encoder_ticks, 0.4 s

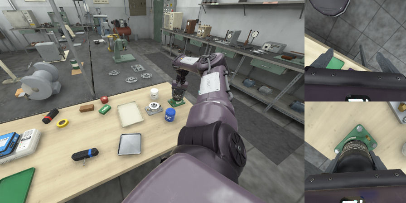R joints -46 106 13 49 -69 30 131, 337 -730 69, 0 0 -100, 93 37 0, 68. L joints 3 129 12 120 -80 41 128, 363 359 278, 0 0 -100, 0 100 0, 110. Torso joints 674. Base. Head -54 41. Camera 103 -69 593, 44 -61 -66, -81 -59 0
1521,3251,2191,2608,1260,2395,3540,68,2083,3518,2190,3419,1139,2514,3500,110,674,0,0,2048,1435,2515

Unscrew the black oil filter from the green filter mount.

1578,3291,2043,2649,1350,2467,2986,58,2081,3519,2191,3418,1139,2514,3500,110,673,0,0,2048,1435,2515
